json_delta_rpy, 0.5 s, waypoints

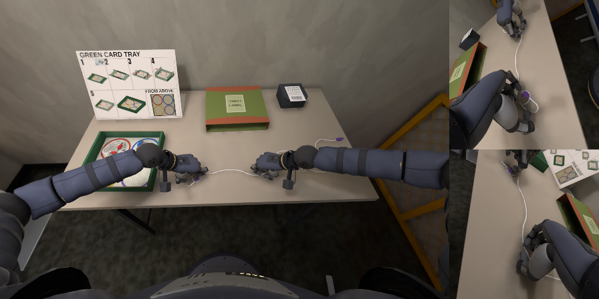R 468 -150 798, 0 0 -100, 49 87 0, 2, tips 18 34 106, 18 60 108, 6 43 74, -10 40 66, -21 39 59. L 442 124 820, -1 5 -100, -39 92 5, 29, tips 15 -16 107, 16 -78 107, 7 -44 74, -10 -40 66, -22 -39 59. Base. Head 0 54. Camera 122 0 1460, 58 0 -81, 0 -100 0

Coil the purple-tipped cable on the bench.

{"right": {"position": {"x": 0.3, "y": -1.5, "z": -2.2}, "rotation": {"roll": -0.2, "pitch": 0.0, "yaw": 0.1}, "grip": 0.04, "thumb": {"thumb_x": 0.0, "thumb_y": -0.1, "thumb_z": 0.0}, "index": {"index_x": -1.2, "index_y": 1.6, "index_z": 1.7}, "middle": {"middle_x": -0.1, "middle_y": 0.0, "middle_z": -0.1}, "ring": {"ring_x": -0.1, "ring_y": 0.2, "ring_z": -0.3}, "little": {"little_x": 0.1, "little_y": 0.5, "little_z": -0.1}}, "left": {"position": {"x": 1.3, "y": -1.8, "z": -0.2}, "rotation": {"roll": 0.0, "pitch": 0.3, "yaw": -47.6}, "thumb": {"thumb_x": -0.2, "thumb_y": 0.0, "thumb_z": -0.7}, "index": {"index_x": -0.3, "index_y": -0.6, "index_z": 0.5}, "middle": {"middle_x": 0.0, "middle_y": 0.0, "middle_z": -0.3}, "ring": {"ring_x": -0.3, "ring_y": -0.3, "ring_z": -0.6}, "little": {"little_x": 0.5, "little_y": 0.0, "little_z": -0.8}}, "base": {"forward": 0.1, "left": 0.0, "turn_left": 0.0}}
